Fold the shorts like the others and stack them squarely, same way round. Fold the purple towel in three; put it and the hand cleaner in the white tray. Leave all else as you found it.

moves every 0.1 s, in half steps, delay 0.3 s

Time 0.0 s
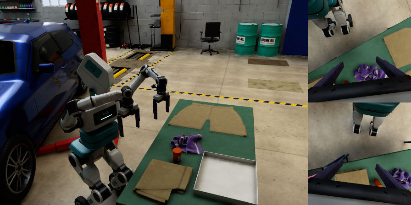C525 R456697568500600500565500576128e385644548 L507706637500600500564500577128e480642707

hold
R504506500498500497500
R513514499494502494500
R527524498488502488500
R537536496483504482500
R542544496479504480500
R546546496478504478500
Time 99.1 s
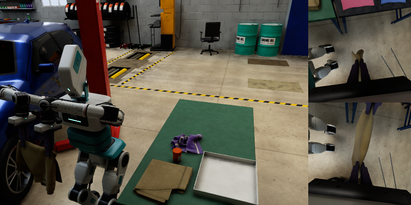C525 R318684514492598481460479411008e271631579 L361684492492598481459479411008e440631501

B524500500
B519500500
B514500500
B508500500
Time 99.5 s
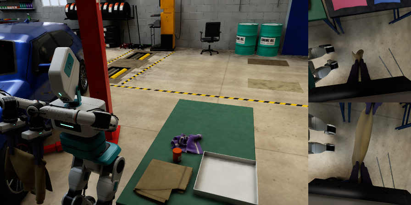C525 R311684499492598481460479411008e265631564 L354684478492598481459479411008e434631487

hold
B500500503
B501500509
B502500516
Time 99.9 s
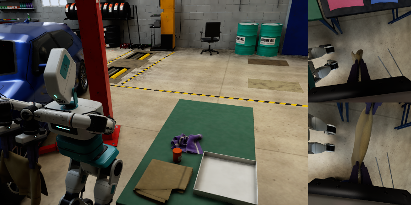C525 R309684493492598481460479411008e262631558 L352684472492598481459479411008e431631481

B502500523
L502498499500500500500 B502500529
L503498501 B503500535
R502498499 B503500540
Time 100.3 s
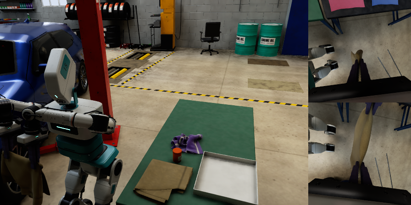C525 R310684492492598481461479410008e263631555 L354684472492598480461479410008e434631482

B503500546
B504500551
B504500556
B505500560
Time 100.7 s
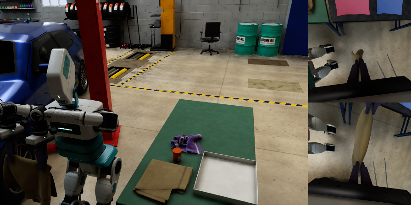C525 R319684485494598480470479407008e266631542 L364684469494598480470479407008e444631488

B505500564
B505501568
R500500500 L503500501 B505501572
L503500501500498500500 B505500575
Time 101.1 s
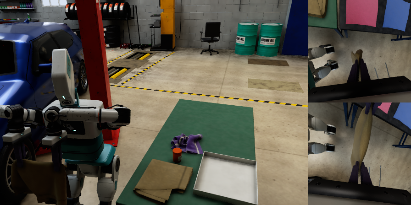C525 R338684474498598479488479403008e274631522 L385684467498598479488479403008e459631500

R500500500500498500500 B506500577
B506500579
B506501581
R501498502 L501498502 B506501582
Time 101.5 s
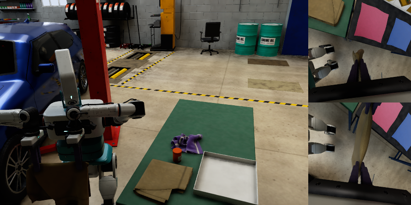C525 R363684466502598480510479403008e289631499 L411684470502598479510479403008e475631518

B506501582
B506500582
B506500582
B506500582
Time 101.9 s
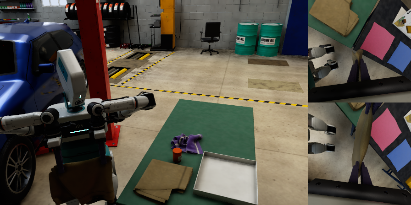C525 R388684464507598481531480407008e313631477 L434684478507598480531479407008e487631542

B506501580
B505501578
B505500575
B505500572
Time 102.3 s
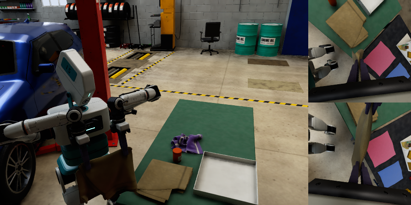C525 R420684470512598484557480420008e341631462 L461684496512598483556479420008e493631569

B505500569
B505500566
B505500561
B504501557
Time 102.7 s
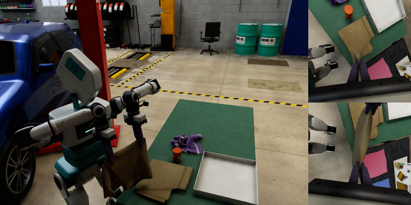C525 R445684481516598487574480436008e369631455 L478684516516598486573479436008e492631595

B504501552
B504500547
R499500498 B503500541
L499498498 B502500536
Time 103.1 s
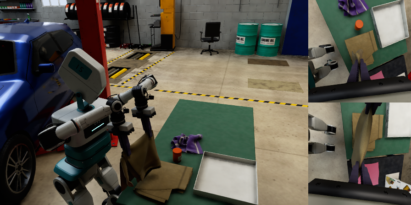C525 R463684494518598490585480451008e394631454 L488684535518598490585479451008e487631615

B502500530
B502500524
R499498498 B501500518
R498498497 L501500497 B501500511
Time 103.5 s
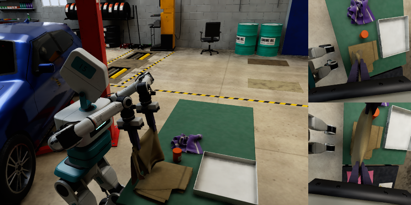C525 R473684504519598492590480462008e410631456 L493684548520598492590479461008e481631628

B501500505
R499500498
hold
hold
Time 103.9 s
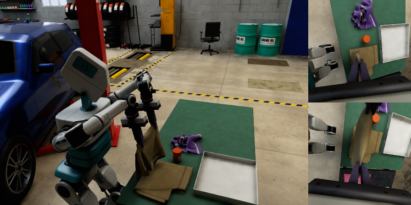C525 R477684510520598494593479468008e417631458 L495684555520598493592479468008e478631633

hold
hold
R500500500500500500500
hold
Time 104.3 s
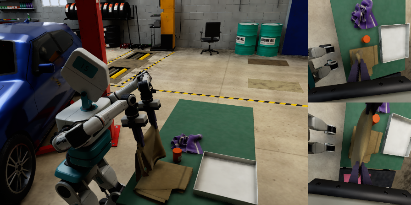C525 R478684510520598494593479468008e417631458 L495684555520598493592479468008e478631633

hold
hold
hold
hold
hold
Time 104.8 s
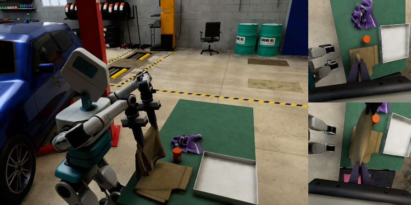C525 R478684510520598494592479468008e417632458 L495684555520598493592479468008e478631633

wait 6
R509498495 L509500495
R518498492499500498500 L518500492499500498500
R531500486498500497500 L531500486500500496500
R540500481497500495500 L541498483499500494500
R545500478497500495500 L546500480497500495500
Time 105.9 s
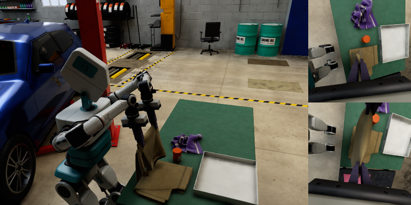C525 R478684510520598494592479468008e418632458 L496684555520598493592479468008e479631633

R548500479499500494500 L550500478496498493500
R550500478498500492500 L550500478498498492500
R548500476496500493500 L548500479498500492500e501502483
R548500479496500493500 L549500480496500493500e501502486
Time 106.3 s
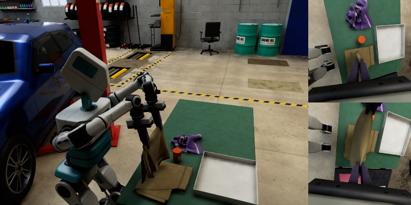C525 R487684506522597492592476468008e420633459 L504684551523597492592476468008e480633629

R547500481498500492500 L549500480496500493500e502504485
R547500481498500492500 L547500481498500492500
R546502480496500493500 L547500481498500492500
R549504480496500493500 L550502482496500493500
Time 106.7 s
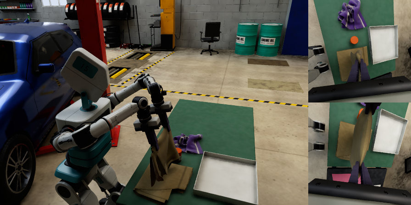C525 R498684502527596491590471468008e423635461 L515684546528596491590471469008e481634625

R550504482498500492500 L550506482496500493500
R549508480497500490500 L550510482498500492500
R549514480497498490500 L549514480497498490500
R550518482498498492500 L550518482497498490500e503510482
